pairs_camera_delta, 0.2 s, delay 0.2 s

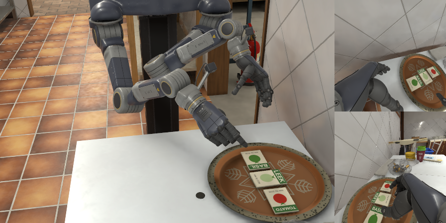R 197 72 1019, 74 60 32, 11 35 -93, 35, tips 15 12 124, 15 81 126, 6 43 74, -10 40 66, -22 39 59. L 269 -46 1189, -25 94 -23, -94 -29 -17, 96, tips 15 12 123, 21 -106 124, 4 -106 125, -13 -107 122, -28 -104 102. Camera 698, -3 -86 -50

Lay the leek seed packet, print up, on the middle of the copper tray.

R: position x=-23 y=-8 z=+10 rotation rx=+0.2 ry=-0.3 rz=-0.1 grip=+1 thumb thumb_x=+0 thumb_y=+0 thumb_z=+0 index index_x=+0 index_y=+0 index_z=+0 middle middle_x=+0 middle_y=+0 middle_z=+0 ring ring_x=+0 ring_y=+0 ring_z=+0 little little_x=+1 little_y=+0 little_z=+0 | L: position x=+0 y=+0 z=+0 rotation rx=+0.0 ry=+0.0 rz=+0.0
